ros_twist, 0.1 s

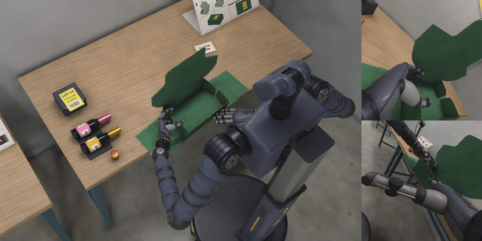R 272 -77 796, 20 21 -96, 66 69 29, 96, tips 122 1 32, 27 144 96, 5 153 101, -16 142 101, -38 123 85. L 442 132 877, 10 -99 -10, -99 -11 9, 63, tips 15 -8 124, 24 -86 125, 6 -86 125, -10 -40 66, -21 -39 59. Base. Camera -336 769 2502, 39 -34 -86, -60 -80 4

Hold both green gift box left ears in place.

right_twist: {linear: {x: 0.000, y: 0.000, z: 0.000}, angular: {x: 0.00, y: 0.00, z: 0.00}}
right_gripper: {position: 0.096}
right_thumb: {thumb_x: 0.000, thumb_y: 0.000, thumb_z: 0.000}
right_index: {index_x: 0.000, index_y: 0.000, index_z: 0.000}
right_middle: {middle_x: 0.000, middle_y: 0.000, middle_z: 0.000}
right_ring: {ring_x: -0.011, ring_y: 0.024, ring_z: -0.020}
right_little: {little_x: 0.000, little_y: 0.000, little_z: 0.000}
left_twist: {linear: {x: -0.004, y: -0.003, z: -0.007}, angular: {x: 0.00, y: -0.12, z: -0.04}}
left_gripper: {position: 0.064}
left_thumb: {thumb_x: 0.000, thumb_y: 0.000, thumb_z: 0.000}
left_index: {index_x: 0.000, index_y: 0.000, index_z: 0.000}
left_middle: {middle_x: 0.000, middle_y: 0.000, middle_z: 0.000}
left_ring: {ring_x: 0.000, ring_y: 0.000, ring_z: 0.000}
left_little: {little_x: 0.000, little_y: 0.000, little_z: 0.000}
cmd_vel: {linear: {x: 0.000, y: 0.000}, angular: {z: 0.00}}
